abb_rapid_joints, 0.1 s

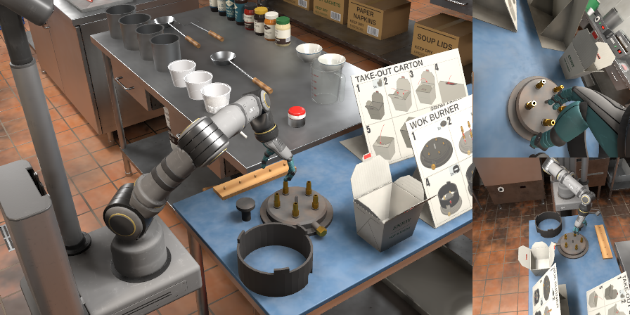R joints -134 -43 -104 99 -64 77 103, 496 41 1009, -15 25 -96, 51 -81 -29, 61, tips 13 3 105, 20 77 106, 6 77 105. Torso joints 576. Base. Camera -234 -1020 1906, 42 72 -55, 85 -53 -5
MoveAbsJ [-134.3,-42.7,-104.1,99.4,-63.9,77.0,103.4], vmax, fine, tool0;
g_MoveTo 61.2;
Set_thumb [12.8,2.9,105.1];
Set_index [20.3,76.8,105.8];
Set_middle [5.7,76.7,105.5];
Set_torso [575.8];
Set_base [0.0,0.0,0.0];

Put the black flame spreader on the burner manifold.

MoveAbsJ [-117.3,-43.0,-90.2,115.5,-71.9,63.9,77.8], vmax, fine, tool0;
g_MoveTo 64.9;
Set_thumb [12.7,0.8,105.2];
Set_index [20.3,78.3,105.7];
Set_middle [5.6,78.7,105.4];
Set_base [0.1,0.0,0.0];
